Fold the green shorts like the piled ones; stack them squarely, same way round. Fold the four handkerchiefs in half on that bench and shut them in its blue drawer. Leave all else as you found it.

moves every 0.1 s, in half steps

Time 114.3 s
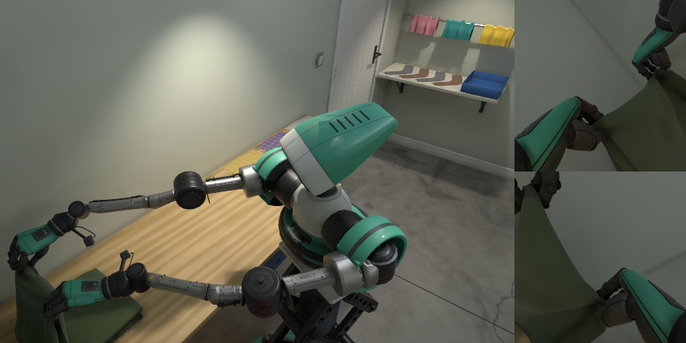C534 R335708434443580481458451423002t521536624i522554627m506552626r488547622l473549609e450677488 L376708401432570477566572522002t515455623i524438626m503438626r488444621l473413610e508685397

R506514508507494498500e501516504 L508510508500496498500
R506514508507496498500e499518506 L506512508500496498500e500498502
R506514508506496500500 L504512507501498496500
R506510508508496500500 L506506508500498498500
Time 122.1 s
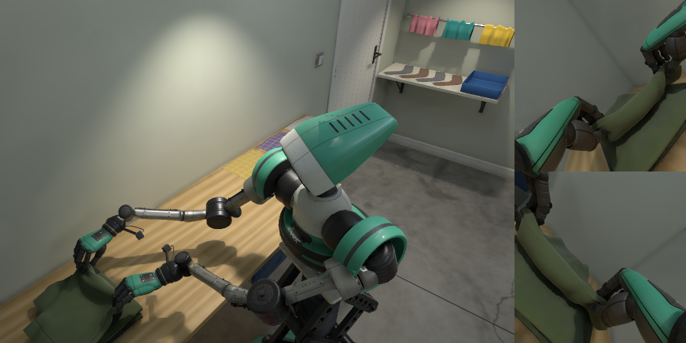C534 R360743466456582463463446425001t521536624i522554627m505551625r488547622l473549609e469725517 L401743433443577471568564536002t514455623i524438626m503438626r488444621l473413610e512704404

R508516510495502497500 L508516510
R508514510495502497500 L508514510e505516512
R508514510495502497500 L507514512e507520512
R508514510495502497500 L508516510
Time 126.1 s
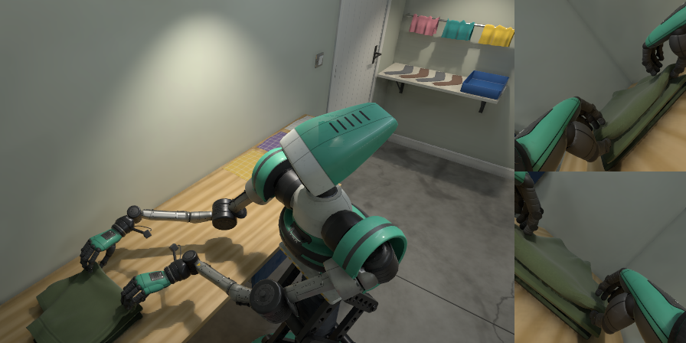C534 R365749472460581457457442430027t515526624i521568625m504567625r488568622l473570610e474730521 L406749439443577469567564537026t515474624i521433625m504433625r488432622l472430609e514710409

R516500520 L518500519
R521500524500500502500 L521500524
R523502524 L523500524
R523502522 L523500524
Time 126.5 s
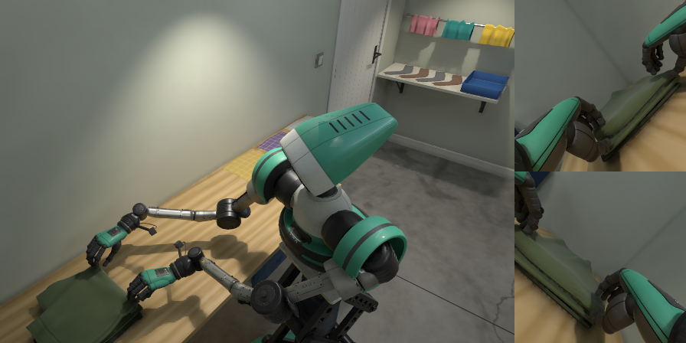C534 R369749476460581457458442430027t515526624i521568625m504567625r488568622l473570610e478732524 L410749444443576469567565536026t515474624i521433625m504433625r488432622l472430609e515711409

R521500522 L521500522e509518506
R520500519 L520500519e511518507
R518498519 L520500517
R518494517 L519496515
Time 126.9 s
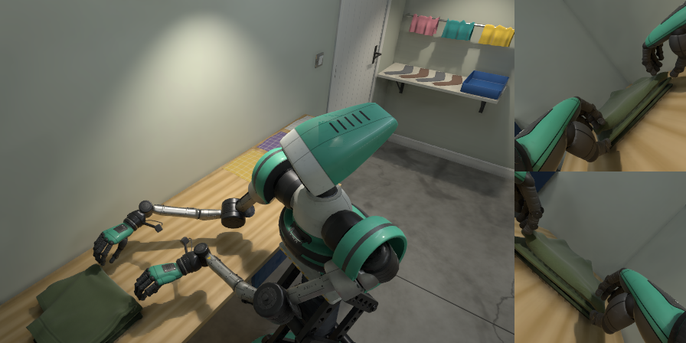C534 R373749481459581457458442431027t515526624i521568625m504567625r488568622l473570610e482734527 L414749448443576469567565536026t515474624i521433625m504433625r488432622l472430609e517714410

R519492515 L519494515500500498500
R519488513 L519486515
R517482513 L517482513
R518478511 L518476511
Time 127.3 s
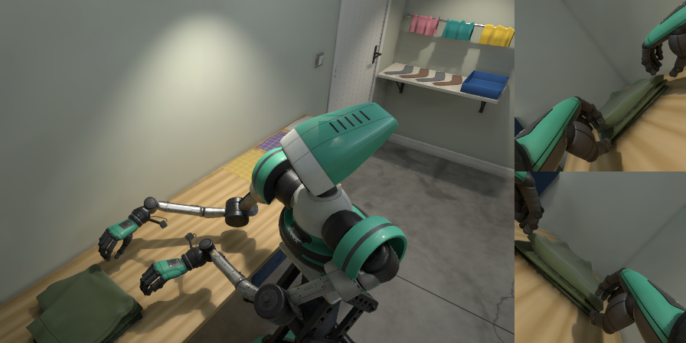C534 R376747484459581457458442430027t515526624i521568625m504567625r488568622l473570610e485735530 L418747451444577469568564536026t515474624i521433625m504433625r488432622l472430609e517715410

R518472511 L518472509
R518470509 L516468508
R517466506 L515466508
R516468504 L515466508
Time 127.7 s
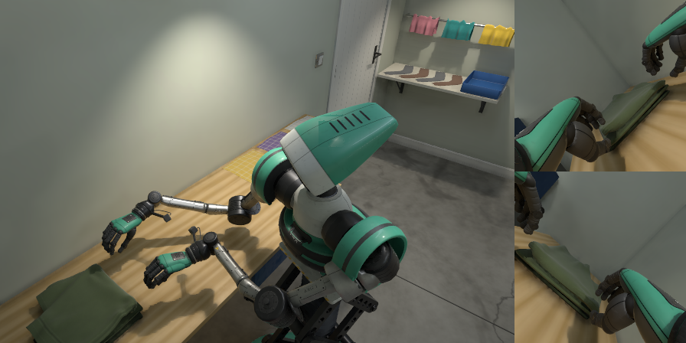C534 R380742485459581457458442430027t515526624i521568625m504567625r488568622l473570610e488735533 L421741453444577469568564537026t515474624i521433625m504433625r488432622l472430609e517714408

R511470505 L514470503e494490490
R509476504 L508478500
R506482501 L504484499
L504490501
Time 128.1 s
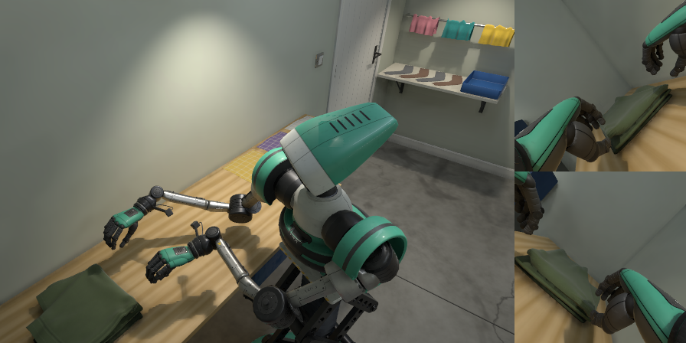C534 R382736486459581457458442430027t515526624i521568625m504567625r488568622l473570610e488735535 L423736453444577469568564536026t515474624i521433625m504433625r488432622l472430609e516713406

hold
hold
hold
R512494493500502498500t500494500i500506500m500506500r500507500l500507500 L506496491500500498500t500506500i500494500m500494500r500494500l500494500
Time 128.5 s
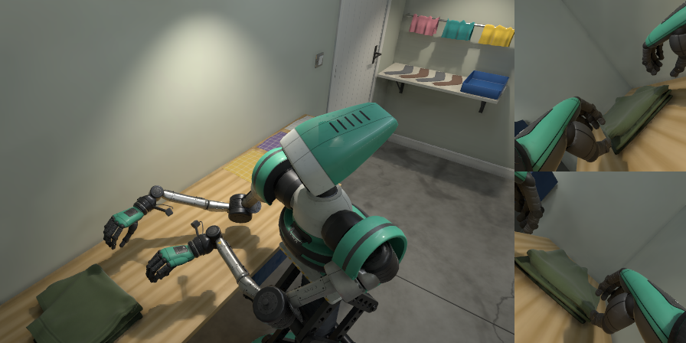C534 R382735486460581457458442430027t515526624i521568625m504567625r488568622l473570610e488734535 L424735453444577469568564536026t515474624i521433625m504433625r488432622l472430609e516713406

R522488485503502497500t500488500i500511500m500512500r500511500l500512500 L514490479503500497500t500511500i500488500m500488500r500488500l500489500
R537482474506504493500t500486500i500514500m500515500r500514500l500512500 L524482463504502493500t500515500i500486500m500485500r500487500l500486500
R550478465509504490500m500510500l500508499 L533478451505504489500i500490500r500490500e514498437
R560472457509506488500l500505499 L540474440508504485500e515488423
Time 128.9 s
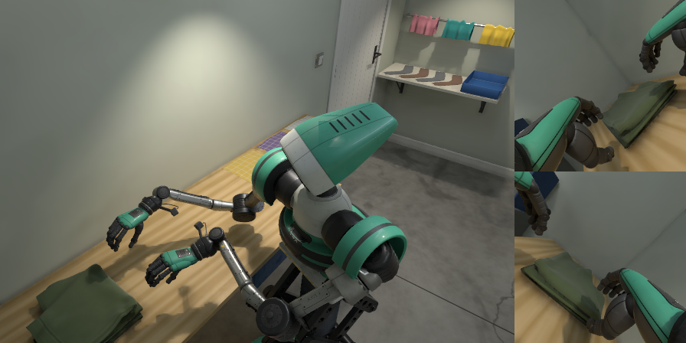C534 R391732481463585462453448429055t514512624i521582625m504582625r488582622l472583609e492735537 L429732445448581473572558537056t515489624i521418625m504418625r488418622l472415609e518713397

R567470453510506486500 L544472433508502485500e520488420
R570472450510506486500 L548472432508502484500e528492422
R570474450510506486500e505506495 L550474432508504484500
R568476449510506486500e499504489 L550476432508504484500
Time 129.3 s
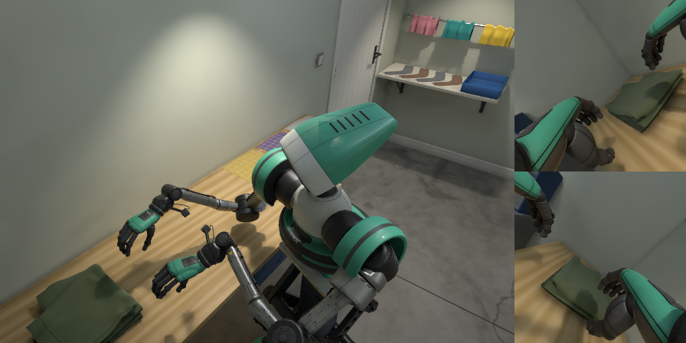C534 R404727472469590469445456429057t514511624i521583625m504583625r488583622l472585609e494736538 L438727433456587478578549538058t515490624i521417625m504417625r488417622l472415609e524711381

R569478447510506484500 L550480430508504484500
R569482447510506484500 L552482433508502484500
R569484447510506486500 L552486433506502483500
R567490447512506486500 L553490435507504481500
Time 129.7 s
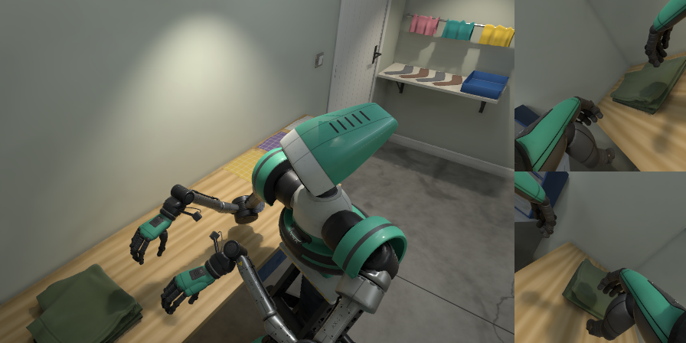C534 R420723460478595478437469429057t515511624i521583625m504583625r488583622l472585609e492736536 L451723418467593485585536538058t515490624i521417625m504417625r488417622l472415609e534711368

R567492445512504486500 L555492435508504484500e557490444
R567496445509504488500 L559496438508504485500e563488446
R568498443506502491500 L559498438505502487500e568488451
R568498443506502491500 L559500438503502488500e571486456
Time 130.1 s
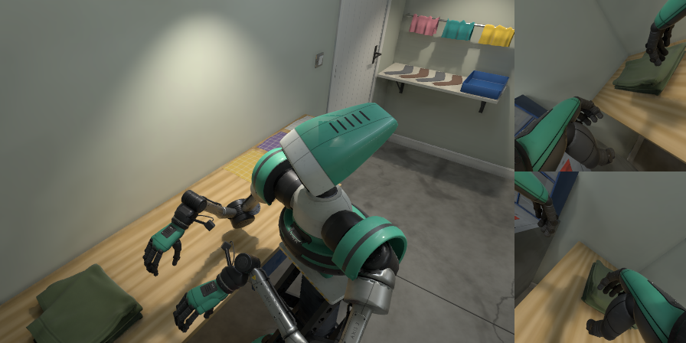C534 R434723448485598484433478429057t515511624i521583625m504583625r488583622l472585609e488737530 L463723405476597490589526538058t515490624i521417625m504417625r488417622l472415609e548709357

R567498445506502493500 L561500439503502488500
R567500445508502494500 L561500439505502489500
R568502443508502494500 L561500439505502487500
R568502441506502491500 L561502437505504489500
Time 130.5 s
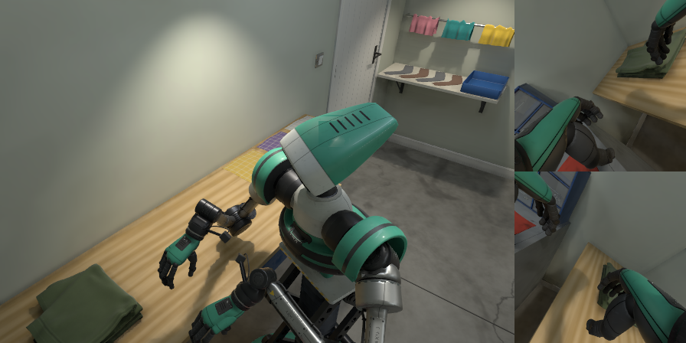C534 R449723437489599490431485429057t515511624i521583625m504583625r488583622l472585609e485737520 L476723393484598494591518537058t515490624i521417625m504417625r488417622l472415609e564706349

R568504443506502491500 L563504437503504488500
R568504443508502494500 L565506440503502488500
R568506443508502494500 L565506440505502489500
R566508440506502493500 L565508440505502489500
